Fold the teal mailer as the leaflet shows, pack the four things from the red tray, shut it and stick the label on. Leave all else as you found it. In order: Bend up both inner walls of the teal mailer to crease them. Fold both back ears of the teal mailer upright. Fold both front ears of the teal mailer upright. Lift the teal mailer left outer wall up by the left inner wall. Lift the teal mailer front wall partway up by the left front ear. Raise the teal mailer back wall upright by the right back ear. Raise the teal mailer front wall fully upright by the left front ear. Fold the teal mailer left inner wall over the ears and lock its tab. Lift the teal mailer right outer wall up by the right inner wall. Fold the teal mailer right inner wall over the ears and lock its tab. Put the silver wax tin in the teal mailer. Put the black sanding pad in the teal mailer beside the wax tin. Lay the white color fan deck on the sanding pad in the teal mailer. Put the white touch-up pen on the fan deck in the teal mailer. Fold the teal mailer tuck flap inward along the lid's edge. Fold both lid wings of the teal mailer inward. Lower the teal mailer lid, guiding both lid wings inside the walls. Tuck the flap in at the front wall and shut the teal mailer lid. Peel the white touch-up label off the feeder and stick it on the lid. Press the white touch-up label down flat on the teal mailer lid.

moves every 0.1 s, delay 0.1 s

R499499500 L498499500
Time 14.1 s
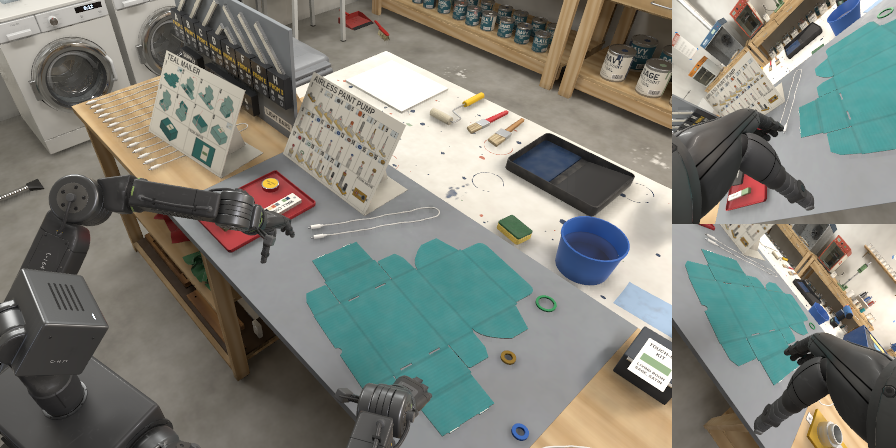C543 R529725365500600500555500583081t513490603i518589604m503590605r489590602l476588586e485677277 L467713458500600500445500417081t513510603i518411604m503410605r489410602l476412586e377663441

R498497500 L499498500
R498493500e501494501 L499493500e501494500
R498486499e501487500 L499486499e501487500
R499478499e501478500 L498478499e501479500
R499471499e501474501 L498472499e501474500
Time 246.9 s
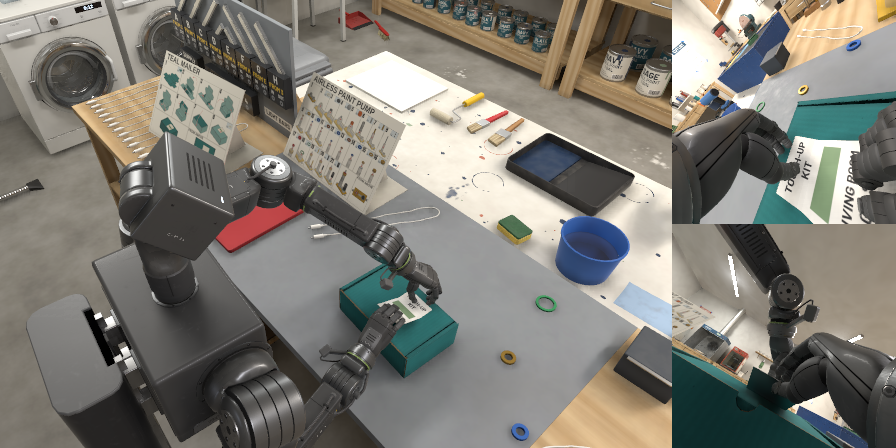C543 R530741432551539576531409526014t510526605i517552605m503552605r490550602l476551592e459743331 L551745445503600500400503507020t512477605i518445605m503444605r489444602l477442592e462682479

R494498494t503490499r500507501l501507500e497499493 Lt503499500
R492498493t503495499l500503500e496498492
R491498492t503498499e494498492 Lt500498499
R488498491t504500499e491497490 Lt498497499
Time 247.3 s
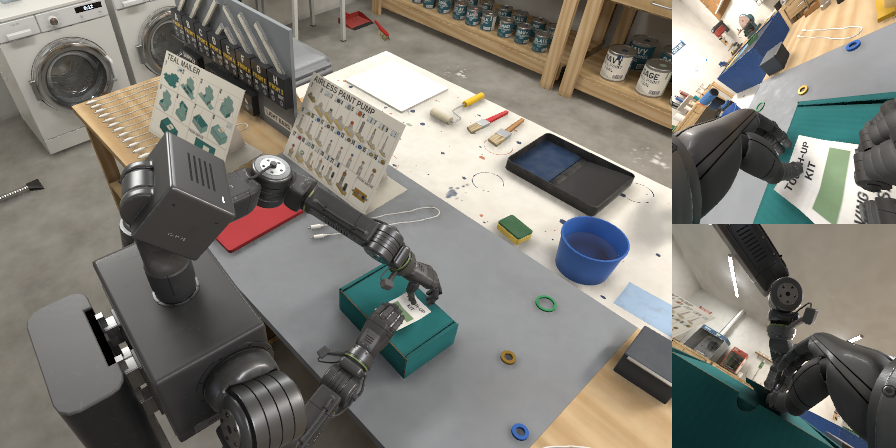C543 R529741431552539576531408525031t511515604i518558605m503558605r490558602l477561592e459743330 L551745445503600500400503507023t516479605i518445605m503444605r489444602l477442592e462682479

R485497489t504501500e488496488 Lt497495499
R480495485t504502500e483494485 Lt496494499
R476494482t500504501e478492481 Lt495494499
R486492477t498504501e485492477 L500503501500500498500t495494499
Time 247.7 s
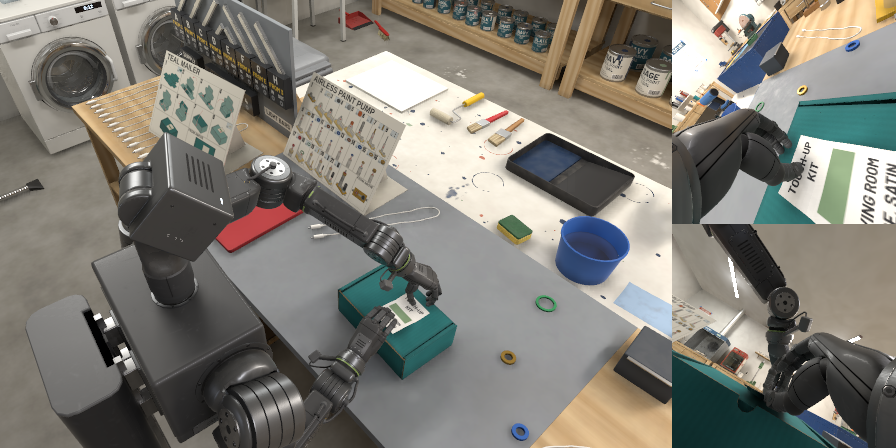C543 R524739427551539577531408525030t515516603i518558605m503558605r490559602l477561592e455741326 L551746444503600500400503507022t516479604i518445605m503444605r489444602l477442592e462682479

R504491469t498504501m501500501e500495471 L500497501500500496500
R523489462e515497466 L496492500500501492500t495494500
R534488458t499501500e525498464 L490488495499501486500t496497500
R537486456e529496464 L482487490499500482500t500501500
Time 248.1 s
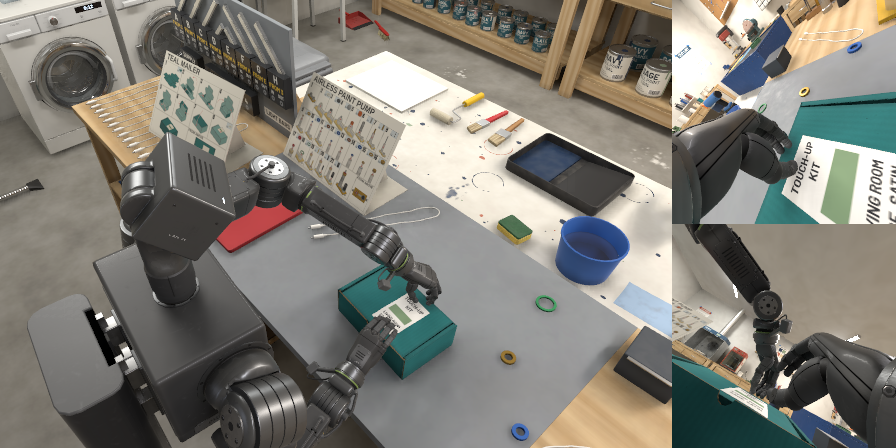C543 R527736416551539576532409526026t513520605i518558605m504558606r490559602l477561592e456739315 L551744444509600500401509507016t511473604i518445605m503444605r489444602l477442592e459683481

R536486455e530494464 L477490486498500480500t502503500
R537486456e530491464 L477496486498500482500t502504500
R538487456e530489465 L481503489498500485500
R533490464e525489471 L487505493499500490500
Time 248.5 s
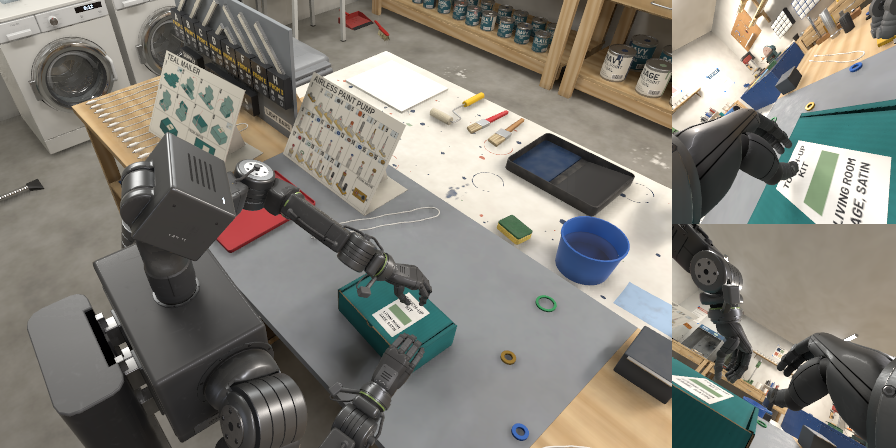C543 R538732403551539577531409526026t513520604i518558605m504558606r490559602l477561592e463738305 L545742441527596498404527507019t512476604i518445605m503444605r489444602l477442592e451689484

R521493477e515493482 L493505496
Re506497493 L496502498500500497500
hold
R499500499500501500500 L498500500
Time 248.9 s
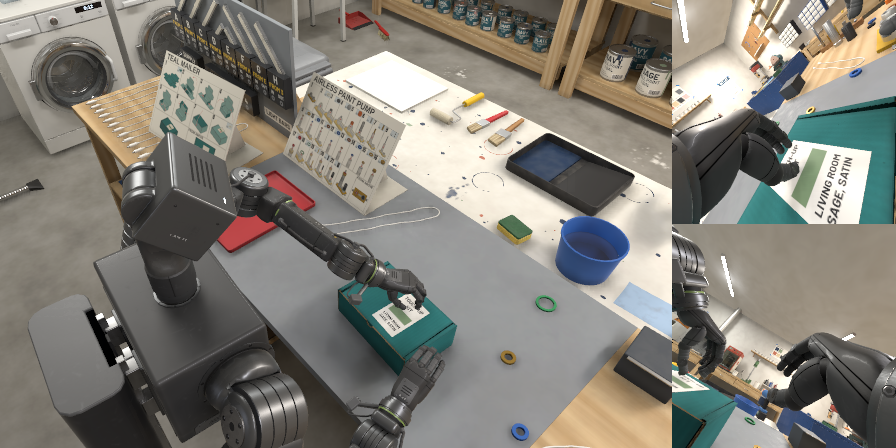C543 R545730396551539577532409526026t513520604i518558605m504558606r490559602l477561592e470735298 L543743439534594498406534507020t512477604i518445605m503444605r489444602l477442592e446695485

hold
R499500499
hold
hold
L497502496
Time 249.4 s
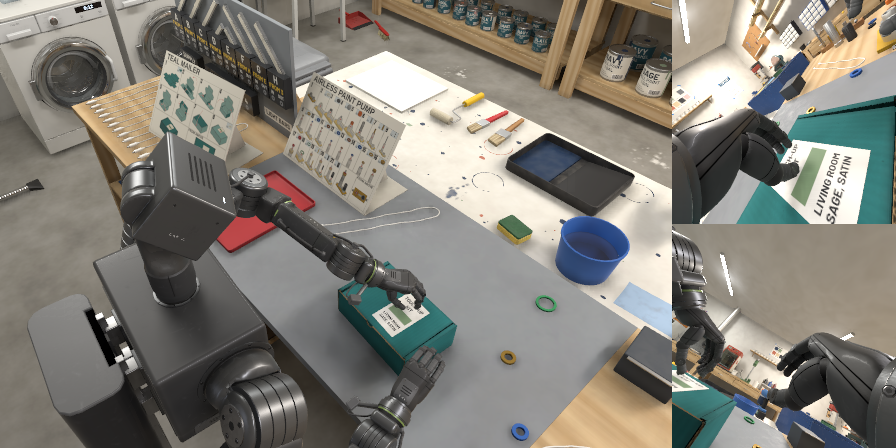C543 R545730395551539576532409525026t513520604i518558605m504558606r490559602l477561592e469735298 L543743439534594498406534507020t512477604i518445605m503444605r489444602l477442592e446695485

L494504493
L494505492
L496504495
L498503498
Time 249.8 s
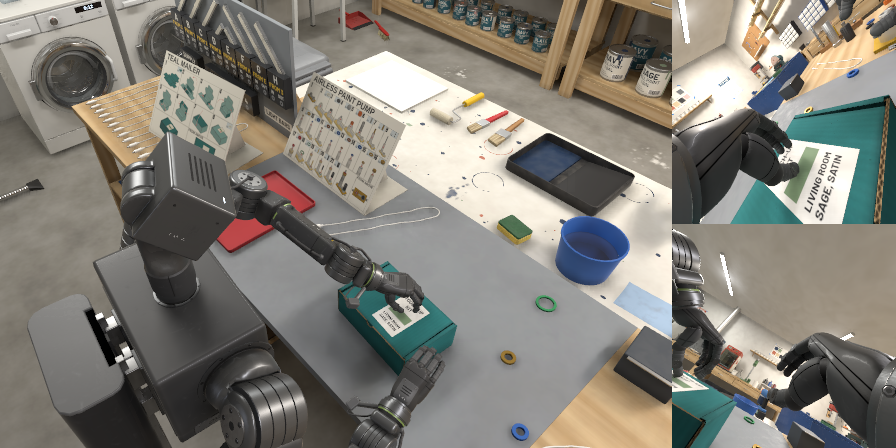C543 R545730395551539576532409525026t513520604i518558605m504558606r490559602l477561592e469735298 L542744437534594498406534506020t512477604i518445605m503444605r489444602l477442592e446696484

Lt501501501
hold
Lt502502501
L500502499t502503501
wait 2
L491502489t503504501e499502500
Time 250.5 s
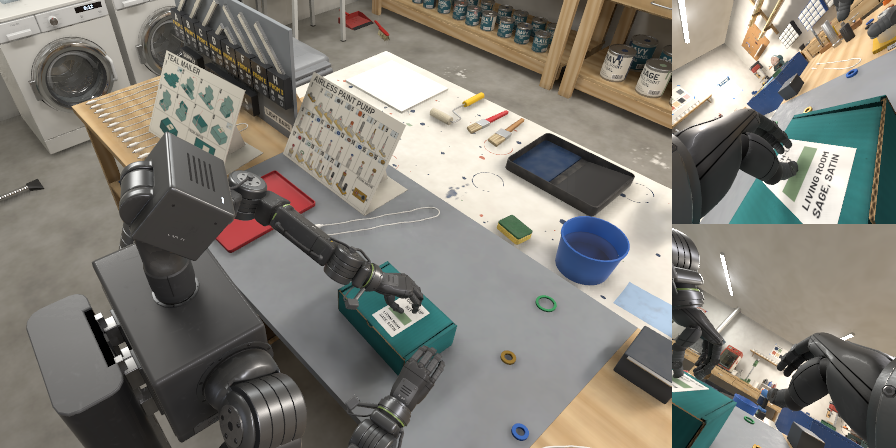C543 R545730396552539576532409525026t513520604i518558605m504558606r490559602l477561592e469735298 L542745437534594498406534507018t512475604i518445605m503444605r489444602l477442592e445696484

L484502478
L482502469
L487502468t502506502
L503501481
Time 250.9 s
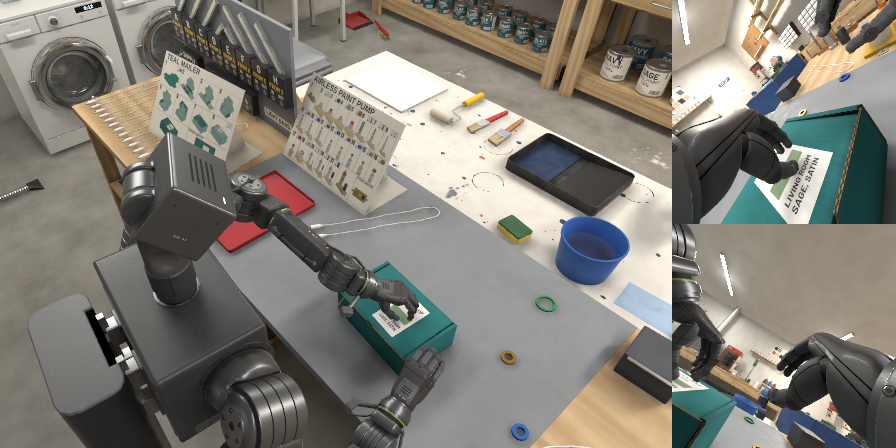C543 R545730395552539576532409525026t513520604i518558605m504558606r490559602l477561592e469735298 L538745430534594498406534506018t513475604i518445605m503444605r489444602l477442592e446699483

L518501498
L529501513t502506501
L535502522
L536502526t498503500e517487496
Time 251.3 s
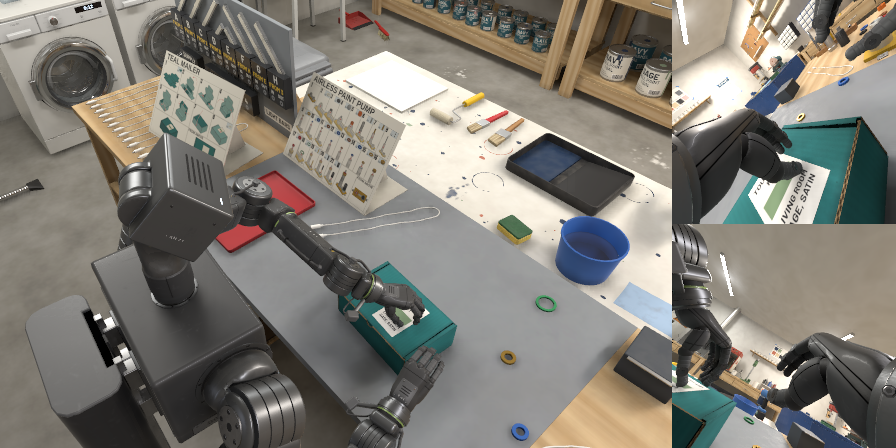C543 R544730395552539576532409525026t513520604i518558605m504558606r490559602l477561592e469735298 L543744430534594498406534507022t517479605i518445605m503444605r489444602l477442592e449699481

L534502528t496502500
L520502532t495502500
L504502535t494502500
L487502534t493502500
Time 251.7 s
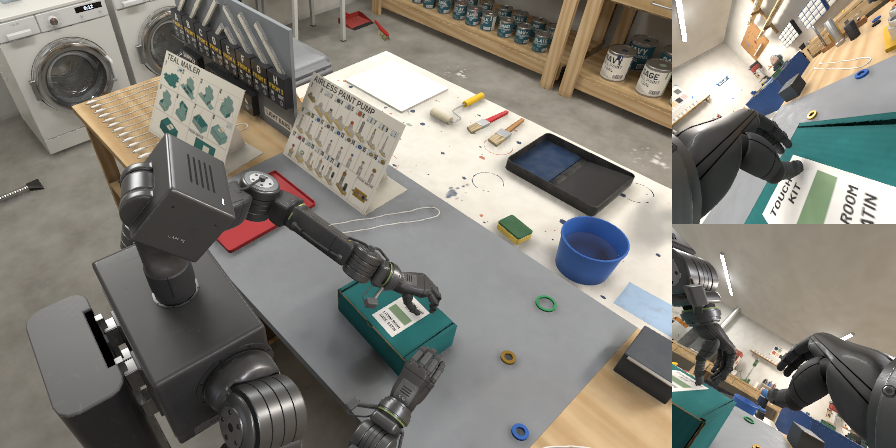C543 R545730395552539576532409525026t513520604i518558605m504558606r490559602l477561592e469735298 L552744438534594497406534507020t517477605i518445605m503444605r489444602l477442592e454694481

L476502529t492503500
L468502513
L465502496t495505501
L463502483t497506501e477508507
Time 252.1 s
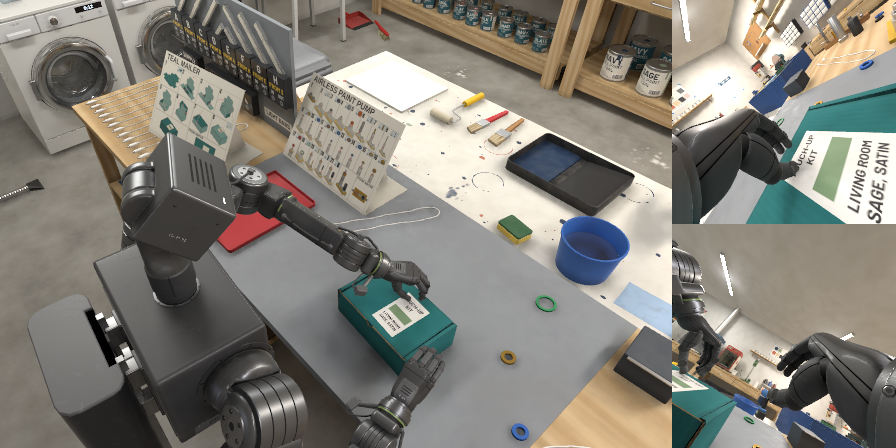C543 R545730396551539576532409525026t513520604i518558605m504558606r490559602l477561592e469735298 L545744446534594498406534506018t510475604i518445605m503444605r489444602l477442592e446693485

L463502477
L463503474t501506501
L465503475t502507501
L474502482t503507501
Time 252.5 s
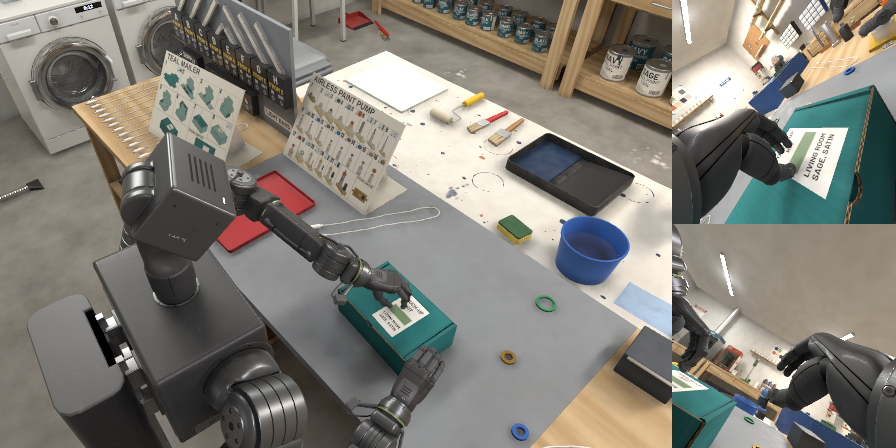C543 R545730395551539576532409525026t513520604i518558605m504558606r490559602l477561592e469735298 L534745439534594498406535507019t508475604i518445605m503444605r489444602l477442592e439696487

Lt504507502
Lt505507502
hold
Lt505507501
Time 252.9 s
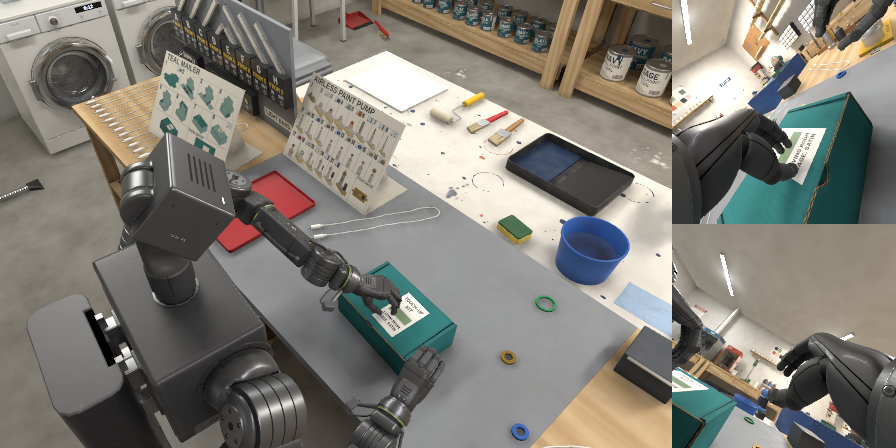C543 R545730396551539576532409525026t513520604i518558605m504558606r490559602l477561592e469735298 L529745436534594498406534507020t510476604i518445605m503444605r489444602l477442592e436698487

hold
L497492502t505513501i500494500m500495500r500495500l500495500
L494475507t505520500i500489500m500489500r500490500l500489500
L487465520t503524499i500486500m500486500r501489500l501488500
L478467536t499509499r500490500e467466520
